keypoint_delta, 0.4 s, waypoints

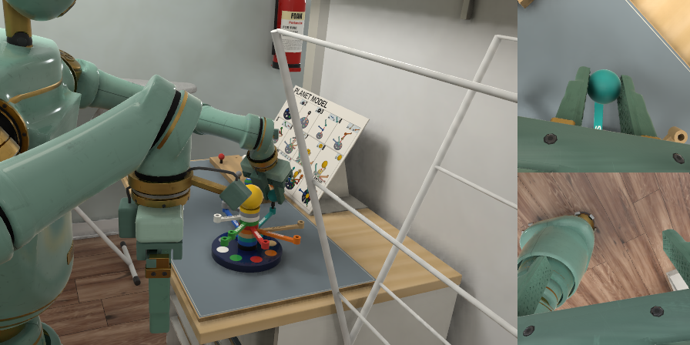R -91 356 516, 0 100 0, 15 0 -99, 110. L 72 504 1147, 26 88 40, 84 0 -54, 28. Base. Camera 601, 2 36 93, 100 -7 0

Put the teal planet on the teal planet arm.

R500500500 L500509500476500515523500485 B500500500
